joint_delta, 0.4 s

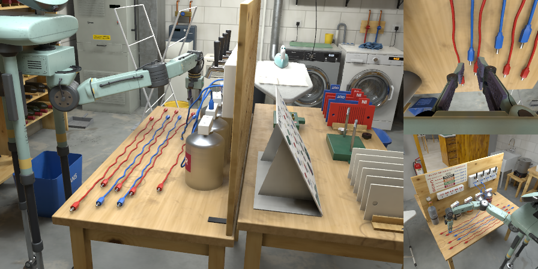R joints -17 102 -94 64 104 -85 -5, 647 516 878, 1 12 -99, -100 7 0, 27. Torso joints 613. Base. Camera 994 -1383 1458, -15 92 -36, 98 17 3

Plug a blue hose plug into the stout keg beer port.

R486508509476502483493500 B500500500
